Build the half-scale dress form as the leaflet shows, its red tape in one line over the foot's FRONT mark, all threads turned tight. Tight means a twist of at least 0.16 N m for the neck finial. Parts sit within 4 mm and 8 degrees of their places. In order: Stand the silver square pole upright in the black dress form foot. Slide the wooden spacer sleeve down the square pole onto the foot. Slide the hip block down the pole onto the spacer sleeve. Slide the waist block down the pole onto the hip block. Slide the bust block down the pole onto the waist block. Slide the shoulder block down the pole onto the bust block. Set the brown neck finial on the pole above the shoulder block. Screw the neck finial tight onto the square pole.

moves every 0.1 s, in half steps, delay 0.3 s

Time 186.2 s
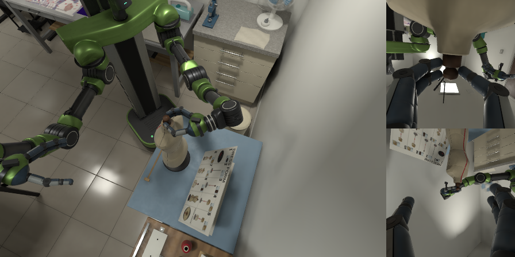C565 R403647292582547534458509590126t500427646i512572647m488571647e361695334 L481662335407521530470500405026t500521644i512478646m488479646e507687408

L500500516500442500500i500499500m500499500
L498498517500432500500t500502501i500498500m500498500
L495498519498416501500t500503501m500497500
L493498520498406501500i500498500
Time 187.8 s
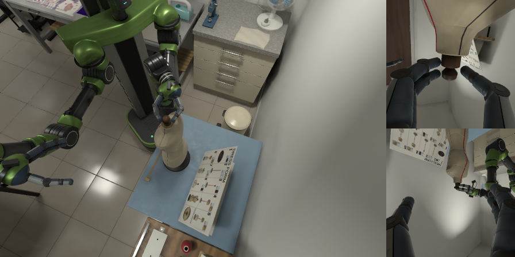C565 R403647292582547534458509590126t500427646i512572647m488571647e361695334 L479662337499520402600502500033t500526646i512475647m488476647e466735408

L485496494503410496500
L488496495501426497500t500499500i500501500m500502500
L493496499501448497500t500491500i500509500m500510500
L497496502499470498500t500488500i500512500m500512500
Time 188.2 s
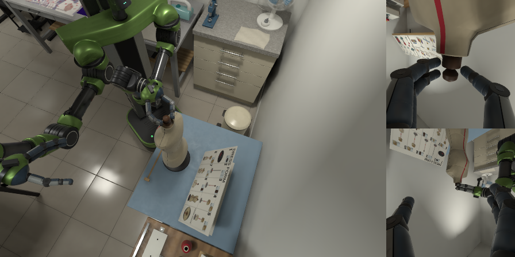C565 R403647292582547534458509590126t500427646i512572647m488571647e361695334 L478662337555522419583501556033t500526646i512475647m488476647e445728409

Lt500497499i500502499m500503499
Lt500491496i500507497m500505497
L502498503501510502500t500482491i500514494m500511494
L503498505501524502500t500478489i500518493m500516493
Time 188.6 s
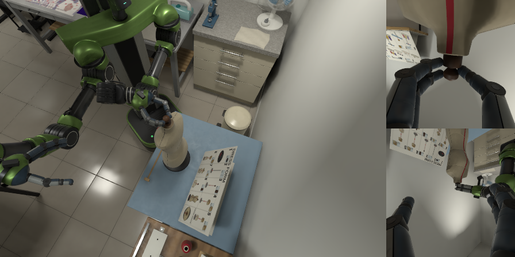C565 R403647291582547534458509590126t500427646i512572647m488571647e361695334 L477662336576521439562500578022t500520647i512480648m488483647e440719407

L505498509500540500500m500515494
L507498512500552500500t500479491i500520493m500517494
L510498513499566498500
L511498512500576500500t500480492
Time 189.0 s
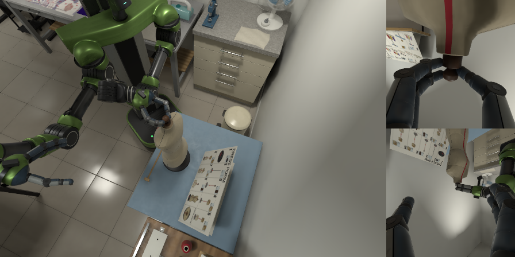C565 R403647291582547534458509590126t500427646i512572647m488571647e361695334 L477662336572522434568501574019t500518644i512480646m488483646e441719407

L511498512499586498500i500520492
L513498511499594498500
L514498508499600498500
L516498507499602498500
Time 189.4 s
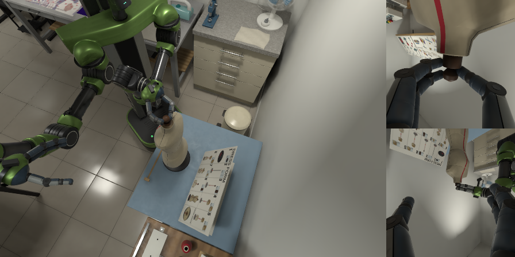C565 R403647292582547534458509590126t500427646i512572647m488571647e361695334 L478662337541522412590501543019t500518644i512480646m488483646e445729409

L516498507499602498500
L515498506499600498500
L515498503499600498500
L516498500500606500500
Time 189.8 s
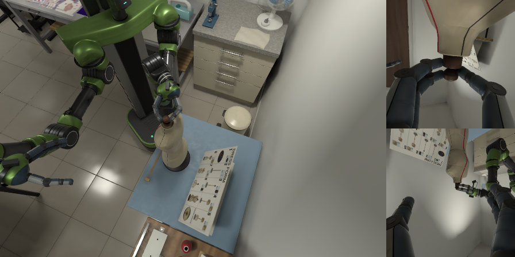C565 R403647292582547534458509590126t500427646i512572647m488571647e361695334 L479662337487521403599501487019t500518644i512480646m488483646e465734408

L517498497500610500500
L519498496501612502500
L517498493499608503500
L514498492499602503500
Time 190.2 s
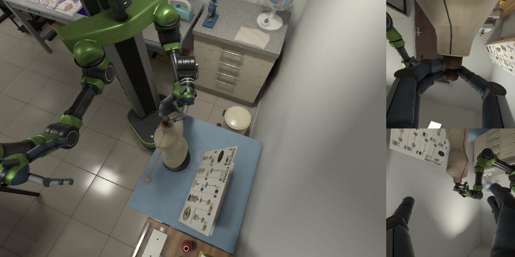C565 R403647292582547534458509590126t500427646i512572647m488571647e361695334 L479662337436522427575500434019t500518644i512480646m488484646e492734410

L510498490499594503500
L508498491499584503500
L507498492499574503500
L503498494498562501500
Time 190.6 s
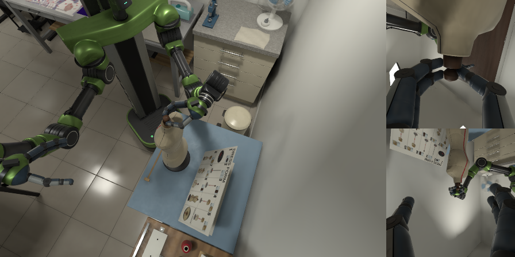C565 R403647292582547534458509590126t500427646i512572647m488571647e361695334 L480662337405522478523501403019t500518644i512481646m488484646e508722411

L501496497498550501500t500483493i500516494m500513495
L498496501498532501500t500494498i500506498m500505498
Lt500501500i500499500m500499500
Lt500502500i500498500m500498500
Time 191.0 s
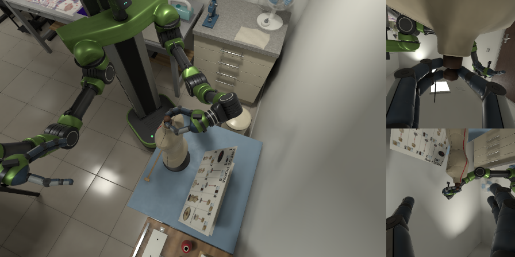C565 R403647291582547534458509590126t500427646i512572647m488571647e361695334 L481662335404521520480501402019t500518644i512481646m488484646e509701408

Lt500503500i500498500m500497500
Lt500503500i500498500
Li500498500m500498500
Li500499500
